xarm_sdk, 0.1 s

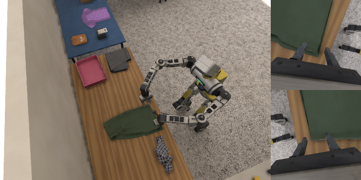R 577 -123 863, 0 26 -97, 100 -4 -1, 57. L 586 81 863, -2 -26 -97, -100 4 1, 58. Base. Camera 974 552 2393, -21 -48 -85, -88 47 -5
right.set_servo_cartesian([577.1, -123.5, 863.3, -179.6, -14.9, 87.8])
right.set_gripper_position(444)
left.set_servo_cartesian([586.0, 81.3, 863.3, 179.7, -14.8, -92.2])
left.set_gripper_position(446)
base.move(0.0, 0.0, 0.0)

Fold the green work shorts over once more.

right.set_servo_cartesian([580.5, -120.2, 861.2, -179.9, -15.2, 87.9])
left.set_servo_cartesian([590.5, 78.3, 862.3, 179.9, -15.2, -92.1])
base.move(0.1, 0.0, 0.0)
